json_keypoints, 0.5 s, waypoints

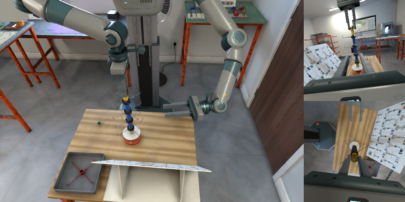R 603 -48 345, 0 0 -100, 100 -3 0, 29. L 591 136 204, 10 -99 0, -99 -10 0, 44. Base. Camera 1227 86 898, -71 -2 -70, 0 100 -3
{"right": {"points": [603.6, -47.4, 465.2, 579.0, -46.9, 345.2, 627.8, -48.6, 345.1]}, "left": {"points": [578.8, 255.9, 204.4, 559.0, 133.3, 204.5, 622.5, 139.7, 204.3]}, "base": [0.0, 0.0, 0.000]}

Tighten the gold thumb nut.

{"right": {"points": [603.9, -47.2, 466.2, 571.8, -50.2, 346.3, 635.5, -45.3, 346.2]}, "left": {"points": [578.6, 256.6, 204.7, 559.0, 134.0, 204.4, 622.4, 140.5, 204.2]}, "base": [-0.1, 0.3, 0.001]}
